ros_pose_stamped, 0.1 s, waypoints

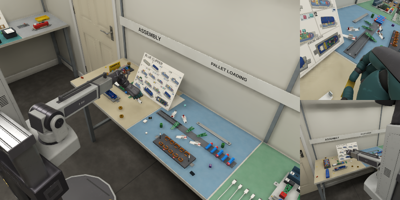R 715 -65 905, 34 -1 -94, -2 -100 0, 0, tips 18 34 104, 19 60 104, 7 35 82, -8 30 74, -18 31 66. Base. Camera -373 -975 2065, 61 45 -65, 59 -81 -1
pose: {position: {x: 0.7147, y: -0.0646, z: 0.9049}, orientation: {x: 0.985, y: -0.012, z: 0.173, w: 0.003}}
gripper: {position: 0.0000}
thumb: {thumb_x: 0.0179, thumb_y: 0.0339, thumb_z: 0.1041}
index: {index_x: 0.0185, index_y: 0.0605, index_z: 0.1043}
middle: {middle_x: 0.0066, middle_y: 0.0346, middle_z: 0.0817}
ring: {ring_x: -0.0083, ring_y: 0.0303, ring_z: 0.0736}
little: {little_x: -0.0175, little_y: 0.0313, little_z: 0.0659}
base: {forward: 0.0000, left: 0.0000, turn_left: 0.000}

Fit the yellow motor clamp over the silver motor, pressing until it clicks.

pose: {position: {x: 0.7110, y: -0.0425, z: 0.9049}, orientation: {x: 0.984, y: 0.048, z: 0.173, w: -0.008}}
thumb: {thumb_x: 0.0176, thumb_y: 0.0339, thumb_z: 0.1039}
index: {index_x: 0.0185, index_y: 0.0585, index_z: 0.1033}
middle: {middle_x: 0.0066, middle_y: 0.0345, middle_z: 0.0815}
ring: {ring_x: -0.0085, ring_y: 0.0304, ring_z: 0.0734}
little: {little_x: -0.0170, little_y: 0.0315, little_z: 0.0665}
base: {forward: -0.0001, left: 0.0005, turn_left: 0.000}
